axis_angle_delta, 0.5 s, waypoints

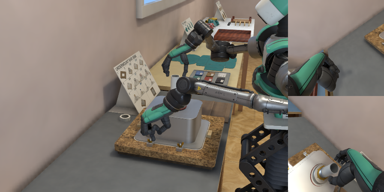R 446 -27 1090, 1 2 -100, 99 16 1, 56, tips 15 11 124, 21 82 125, 4 83 125, -12 83 122, -27 85 110. L 421 415 1003, 1 0 -100, -100 -9 -1, 0, tips 22 -44 81, 17 -48 125, 6 -43 75, -10 -40 66, -22 -38 60. Base. Camera 168 1330 1513, 28 -89 -36, -95 -30 0

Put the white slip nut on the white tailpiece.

right position: 0.0 0.0 1.6; rotation: -0.77 0.47 0.43 0.1; gripper: 5.6; thumb: 0.0 0.0 0.0; index: 0.0 0.0 0.0; ring: 0.0 0.0 0.0; little: 0.0 0.0 0.0
left thumb: 0.0 0.0 0.0; index: 0.0 0.0 0.0; middle: 0.0 0.0 0.0; ring: 0.0 0.0 0.0; little: -0.1 0.0 0.1
base: 0.0 0.0 0.0
